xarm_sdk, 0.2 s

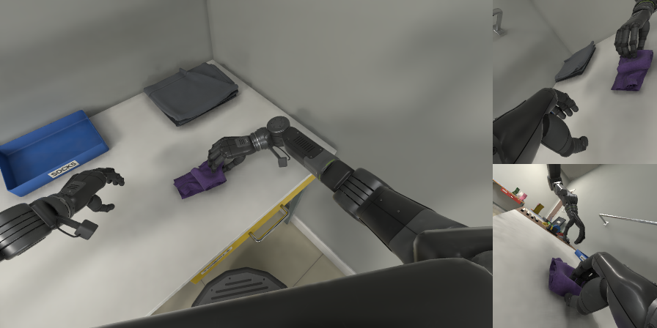R 457 8 826, -9 61 -79, -11 78 62, 19, tips 15 28 125, 21 63 126, 4 62 126, -12 62 122, -27 64 109. L 386 284 887, 24 -9 -97, -91 32 -26, 48, tips 15 -15 125, 21 -79 125, 4 -78 125, -13 -79 121, -27 -81 109. Base. Head -10 56. Camera 64 -10 1433, 54 -10 -83, -17 -99 0
right.set_servo_cartesian([457.0, 8.2, 825.6, 141.9, -0.2, -171.9])
right.set_gripper_position(169)
right.move_thumb(15.3, 28.2, 124.5)
right.move_index(21.3, 62.8, 125.7)
right.move_middle(4.2, 61.8, 125.8)
right.move_ring(-12.5, 62.4, 121.7)
right.move_little(-27.4, 64.2, 109.2)
left.set_servo_cartesian([386.1, 284.1, 887.1, -165.0, -0.2, -109.5])
left.set_gripper_position(425)
left.move_thumb(15.2, -15.2, 124.6)
left.move_index(21.0, -78.7, 125.4)
left.move_middle(3.8, -77.9, 125.2)
left.move_ring(-12.6, -78.9, 121.2)
left.move_little(-27.3, -80.9, 109.3)
base.move(0.0, 0.0, 0.0)
head.move(-9.9, 56.0)

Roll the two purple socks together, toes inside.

right.set_servo_cartesian([455.9, 10.6, 824.0, 141.9, -0.2, -171.9])
right.set_gripper_position(0)
right.move_thumb(15.3, 33.2, 124.5)
right.move_index(21.3, 56.8, 125.7)
right.move_middle(4.2, 55.8, 125.8)
right.move_ring(-12.5, 57.4, 121.7)
right.move_little(-27.4, 59.2, 109.2)
left.set_servo_cartesian([386.1, 284.1, 887.0, -165.0, -0.2, -109.5])
left.move_thumb(15.3, -15.3, 124.6)
left.move_index(20.8, -78.2, 124.8)
left.move_middle(3.8, -77.1, 125.0)
left.move_ring(-12.6, -78.9, 121.1)
left.move_little(-27.2, -80.9, 109.3)
